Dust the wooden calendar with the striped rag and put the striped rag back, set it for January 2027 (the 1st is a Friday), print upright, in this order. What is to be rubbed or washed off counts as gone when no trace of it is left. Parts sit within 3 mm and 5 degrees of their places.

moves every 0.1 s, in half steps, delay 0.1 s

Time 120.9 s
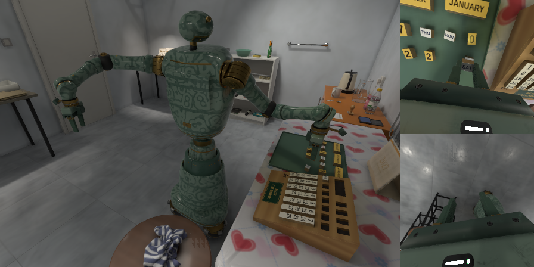C529 R342619474499600500499500600056e367545540 L634639434507600495442500418026e596603499

L467466401489492488500e525494444
L467470401489492488500e524494437
L467478401491494490500e522492429
L467484399494496491500e519490419
L471492400494496493500e512492417
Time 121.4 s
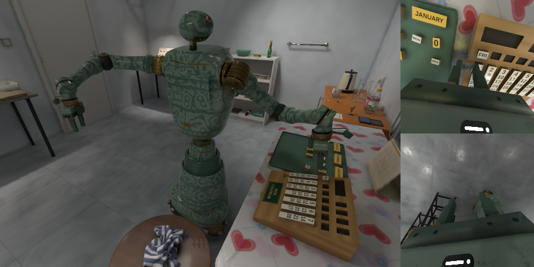C529 R342618474499600500499500600056e367545540 L625632407518598489448500414026e603601483

L476502409495496495500e502498423
L487516439
L500526473
L504524493
L504516499
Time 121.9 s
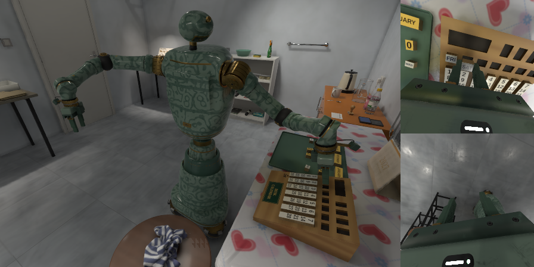C529 R342619474499600500499500600056e367545540 L621635390521597487450499413026e604601467

L502508500
L502504500
L502502501
hold
hold
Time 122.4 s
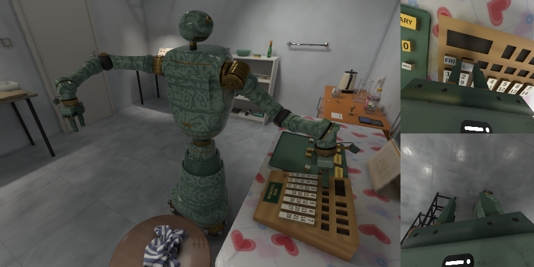C529 R342619474499600500499500600056e367545540 L622637390521597487450499413026e603602467

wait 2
L500502500
L500504500500500502500
L502506501
L502508500
L502510500
L502510500
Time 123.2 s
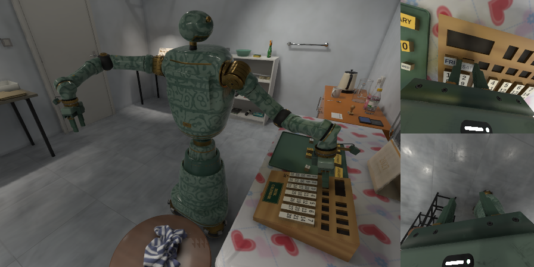C529 R342619474499600500499500600056e367545540 L622638390520597487450499413026e603602467

L502510500
L502508500
hold
hold
hold
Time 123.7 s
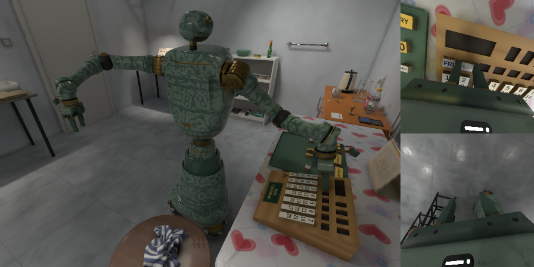C529 R342619474499600500499500600056e367545540 L623640390521597487450499413026e602603467

L500500500500500500510
L500500500500500500504
hold
hold
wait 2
L497482503
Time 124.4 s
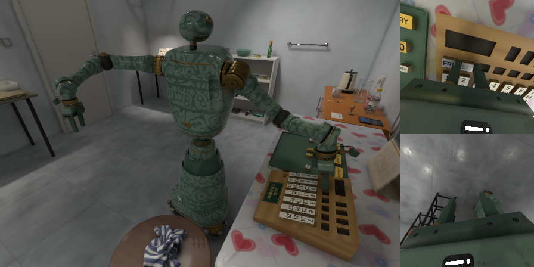C529 R342619474499600500499500600056e367545540 L623640390521597487450499413030e602603467

L494466510
L506460533503500503500
L523464558506500507500
L540482581506500509500e505496554
L554502592506498509500e493506564
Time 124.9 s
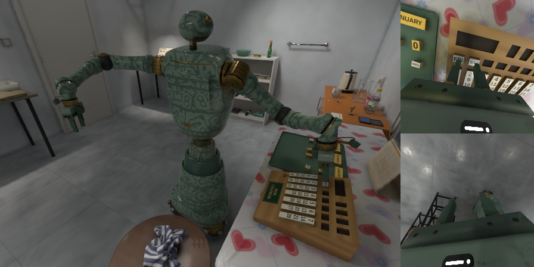C529 R342619474499600500499500600056e367545540 L624633396518598488450499413030e605600471

L559512597506498509500e489506564
L559514597506500507503e488504559
L561514596506500507500e488504552
L561514596506500507500e489500546
L560514594506500507500e489498540
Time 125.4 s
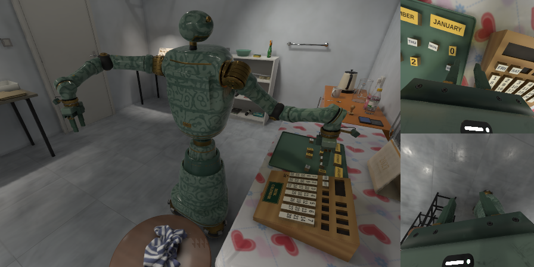C529 R342619474499600500499500600056e367545540 L639635422511599493450499413033e602601487

L560514594505500505504e492496535
L560514594503500505500e495496528
L560514594503500505500e496494524
L562514594505500503500e500490518
L562514594505498503504e505486513
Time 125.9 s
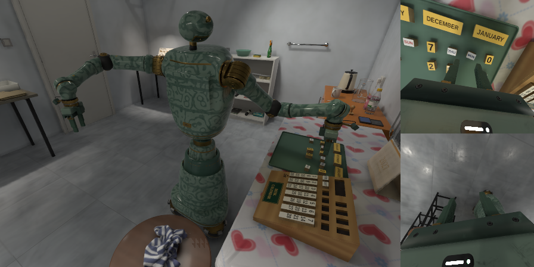C529 R342619474499600500499500600056e367545540 L655639447505600496450499413037e600600496

L562512594505498505500e512482505
L560512594503500505500
L559516589503500503500
L555522581505500503500
L536528553
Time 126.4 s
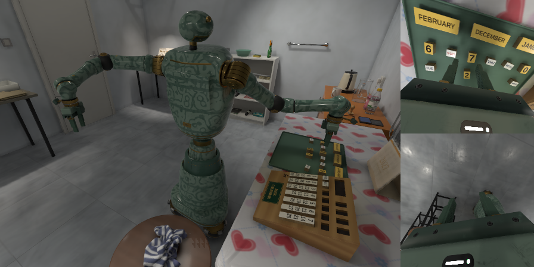C529 R342619474499600500499500600056e367545540 L672643472500600498451498413041e604594498

L518530524502500500503
L506522507
L502512501
hold
hold
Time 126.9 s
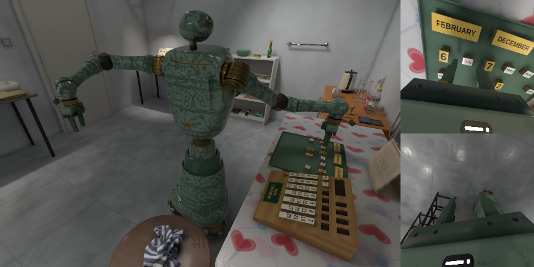C529 R342619474499600500499500600056e367545540 L676649480499600500451499413044e607592496

hold
hold
hold
L498514499
L496528499
L496532501
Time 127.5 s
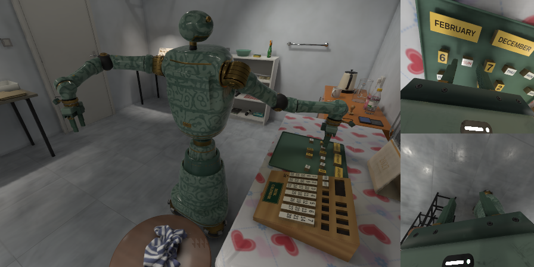C529 R342619474499600500499500600056e367545540 L676651480499600500451499413044e606592496

L498528500
L500518500
hold
hold
L500500500500502500475
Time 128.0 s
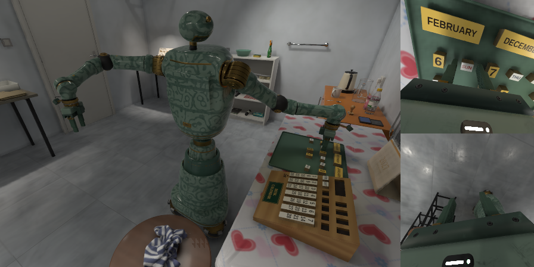C529 R342619474499600500499500600056e367545540 L676656480499600500451500413044e606593494

hold
hold
hold
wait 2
L500482500500500500490
L500462498
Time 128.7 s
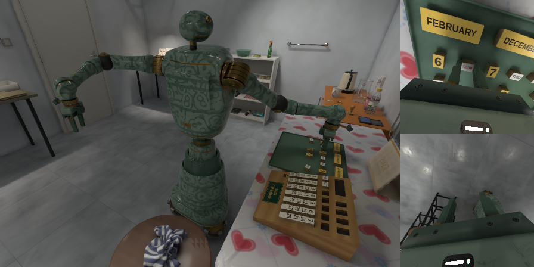C529 R342619474499600500499500600056e367545540 L676656480499600500450500413026e606593494

L487444482498500499500
L474438461497498497500e483516516
L457450434497500495500
L444468415497500495500
L440480408497500495500
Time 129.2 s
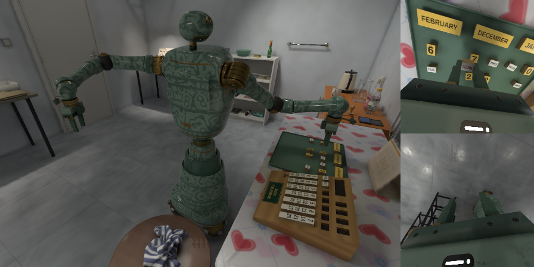C529 R342619474499600500499500600056e367545540 L669642469503600498450500413026e603596498

L440482406495500495500e485524489
L440480406495500495500e490520484
L438480406495500495500e496512483
L438480406495500495500e500508482
L439482404495500495500e506504474
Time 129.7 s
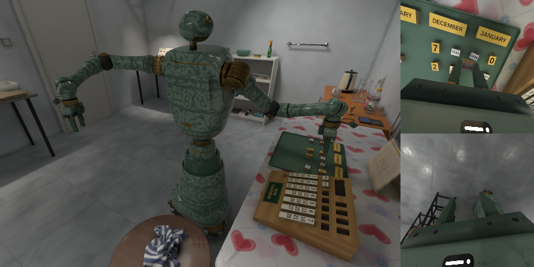C529 R342618474499600500499500600056e367545540 L653637444509599495450500413026e599602496

L441482403495500495500e511502469
L439482404494500493500e512500464
L440482406494500493500e512500458
L442484405494500493500e514498449
L441486403495500495500e517494442
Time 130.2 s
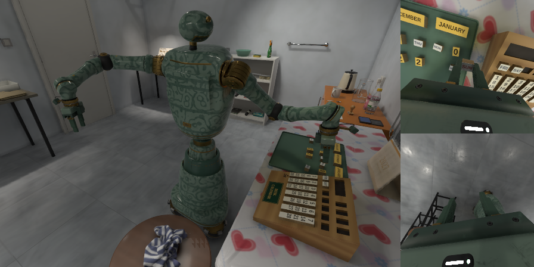C529 R342619474499600500499500600056e367545540 L637632419515598491450500413026e601602488

L441488403495502495500e515490435
L442492405e511490429
L444496405497500497500e508490424
L446502406495500495500e502492423
L451506411495500495500e495496429
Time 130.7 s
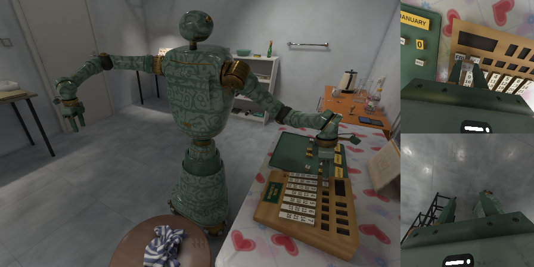C529 R342619474499600500499500600056e367545540 L621631392520597489450500413026e605600469

L474518443
L493528473
L502526491
L504516499
L502508501
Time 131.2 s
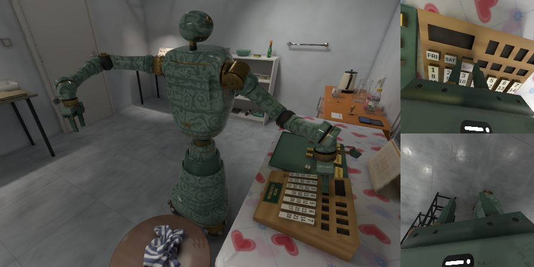C529 R342618474499600500499500600056e367545540 L617636381522597487450499413026e603600459

L502504500
hold
hold
hold
L500500502
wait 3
L500500500
L500504500500500502500
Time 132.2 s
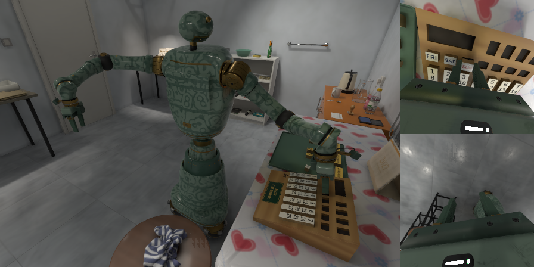C529 R342619474499600500499500600056e367545540 L617637381522597487450499413026e603601459

L502506500503500503500
L502508500
L502510500
L502510500
L502510500
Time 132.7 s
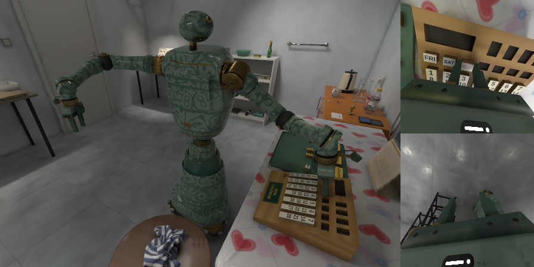C529 R342619474499600500499500600056e367545540 L617639381520597488450500413026e603601458

L502506500
hold
L500500500
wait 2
L500500502498500500510
L500500502498500500504
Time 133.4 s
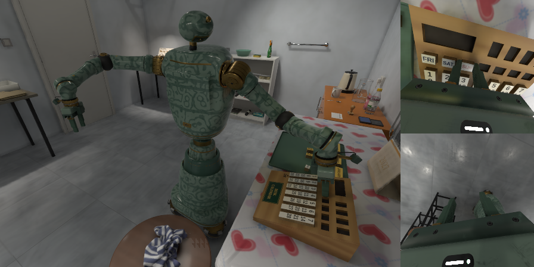C529 R342619474499600500499500600056e367545540 L617640381520597488450500413026e602601458

L500500502500500500500
hold
hold
hold
L496486501
L496470507
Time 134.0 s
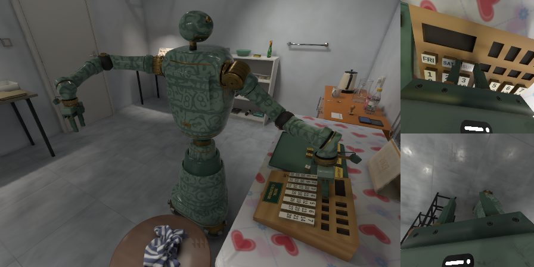C529 R342619474499600500499500600056e367545540 L617640381520597488450499413030e602602459

L502456524500502502500
L511454545503502503500
L529474567505504505500
L545498582505506505500e499510564
L553508588506506507500e490516568
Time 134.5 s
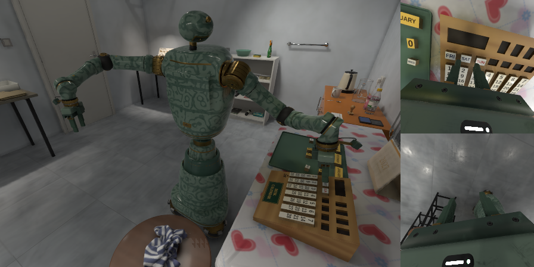C529 R342619474499600500499500600056e367545540 L621631392518598489448500415030e606599465

L555512589506506507500e489512564
L557514589506508507500e490508560
L554516588506508509506e490506552
L556520585508508508500e490504544
L557524583508508508503e492502535
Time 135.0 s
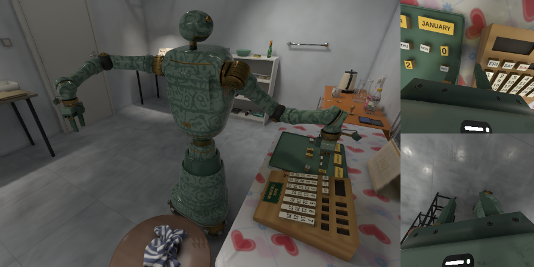C529 R342619474499600500499500600056e367545540 L636635416509599492442499418036e603602482

L557526583508508508500e493502529
L557528581508508508504e495500522
L554532575506508509500e497500513
L547534567506508509500e498500507
L528534540e496506499
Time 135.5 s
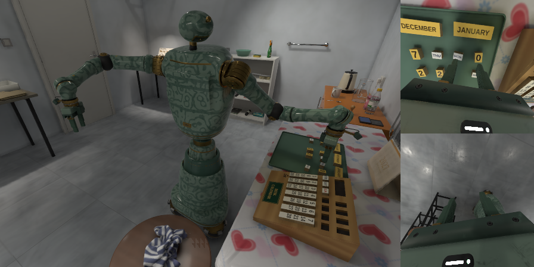C529 R342619474499600500499500600056e367545540 L651643437500600498436498423043e601602489

L513532518502502500500e493510496
L503522503e493510496
L500510500
hold
hold
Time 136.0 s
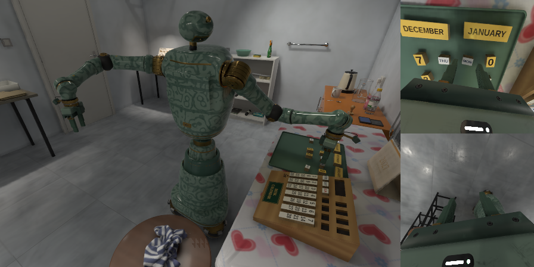C529 R342619474499600500499500600056e367545540 L653649441499600499435499424043e600604488

hold
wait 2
L500514500
L498528500
L498532500
L500528500
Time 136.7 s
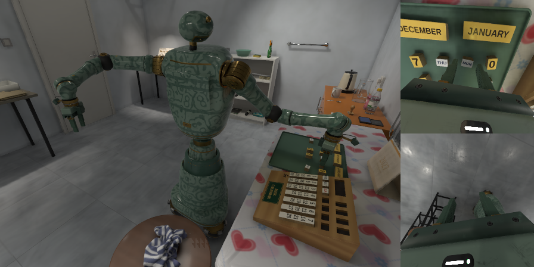C529 R342619474499600500499500600056e367545540 L653653441499600499435499424043e599605488

L500518500502500500500
L500508500
L500502500500500500500
hold
hold
L500498500500500500476
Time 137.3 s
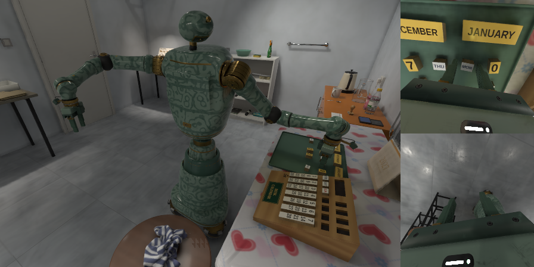C529 R342619474499600500499500600056e367545540 L653656441499600500434499424043e598606487

hold
hold
hold
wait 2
L500486502500500500490
L500468498
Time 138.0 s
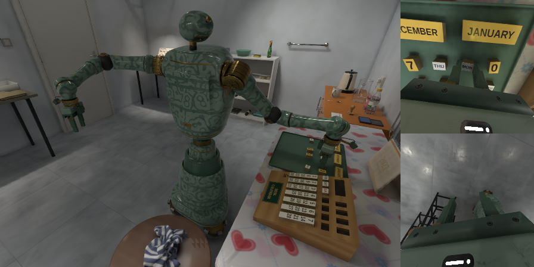C529 R342619474499600500499500600056e367545540 L653656441499600500434499424026e598606487

L493444489498498499500
L482430476497496497500e512484507
L465436451494494493500e506492501
L452450431493490489500e504498493
L445460421491488488500e504500484
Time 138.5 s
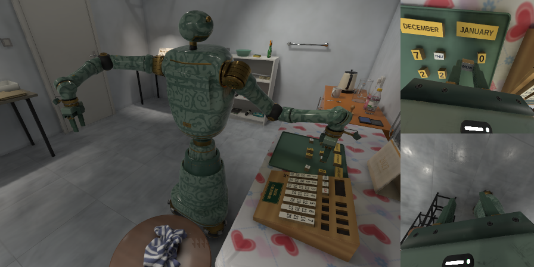C529 R342618474499600500499500600056e367545540 L649642435503600497437500423026e600603489

L443462417489488488500e507498478
L443466417489490490500e509498469
L444472415491490490500e511496460
L446480412492492492500e513494452
L446484412495494495500e513490443
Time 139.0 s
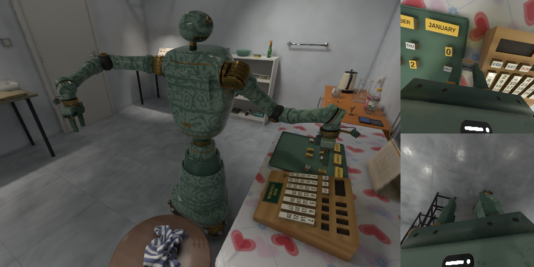C529 R342619474499600500499500600056e367545540 L634633414515598491445500416026e602603482

L444488413495496497500e511488436
L445492411495498497500e508488430
L447496410497498497500e505488427
L447498412497498497500e500486424
L450504415495498497500e494488427
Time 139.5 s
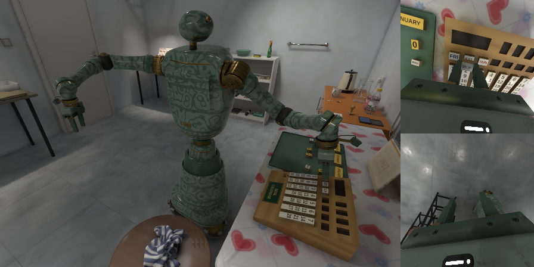C529 R342619474499600500499500600056e367545540 L619630389520597488449500414026e605599464

L458510422495498497500e488492435
L477520450
L494526477498500500500
L502524493
L504514499
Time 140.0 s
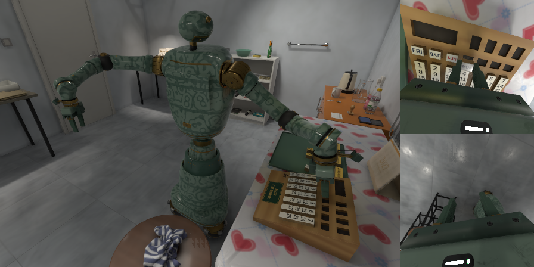C529 R342619474499600500499500600056e367545540 L611634373522597487450500413026e603598450

L502508500
L502504500
L502502501
hold
hold
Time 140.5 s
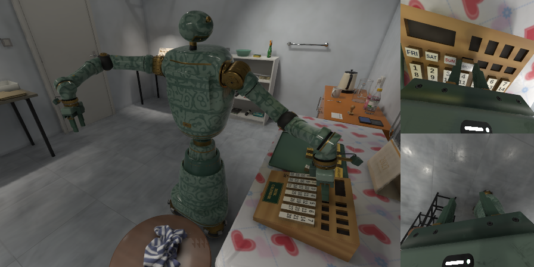C529 R342619474499600500499500600056e367545540 L612637373522597487450499413026e602599451

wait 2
L500502500
L500504500500500502500
L500506500
L502508500
L504510499
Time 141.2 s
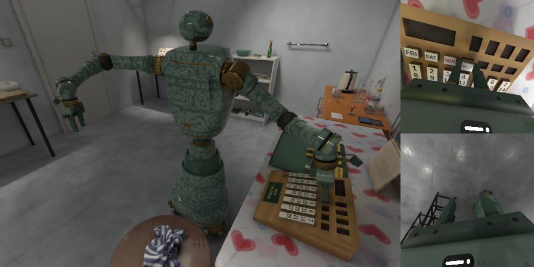C529 R342619474499600500499500600056e367545540 L612637373521597487450499413026e602599451

L504510499
L502510500
L502506500
L500502500
hold
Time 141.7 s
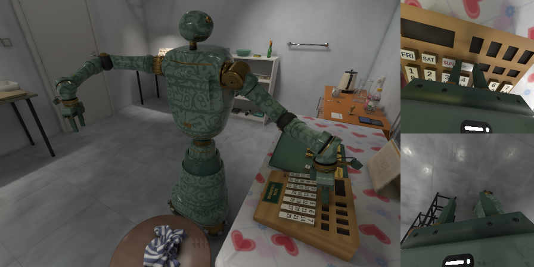C529 R342619474499600500499500600056e367545540 L612640372521597487450499413026e601600451

hold
L500500500500500500510
L500500500500500500504
hold
hold
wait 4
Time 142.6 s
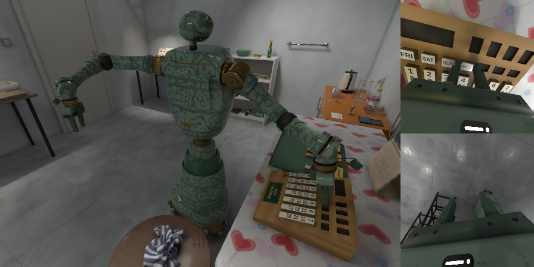C529 R342619474499600500499500600056e367545540 L612640372521597487450499413030e601600451

L497482503
L495466512
L504460534500500502500
L515464560503498503500
L531480583503498505500
